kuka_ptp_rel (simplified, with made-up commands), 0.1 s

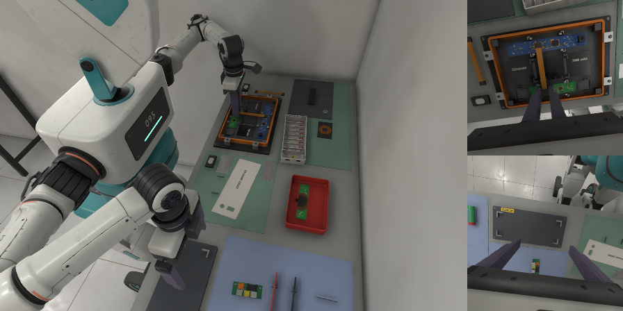R joints 134 63 -112 124 -64 94 -123, 343 -262 906, 1 1 -100, -3 100 1, 128. L joints 84 88 -69 139 -79 99 53, 279 330 829, 0 0 -100, 3 -100 0, 19. Torso joints 206. Base. Camera 545 -468 1519, -23 62 -75, 96 28 -6

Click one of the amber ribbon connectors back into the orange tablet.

L: PTP_REL {A1 0.53, A2 -0.51, A3 0.59, A4 -0.56, A5 0.75, A6 0.89, A7 0.11}
L: GRIP(29.7)
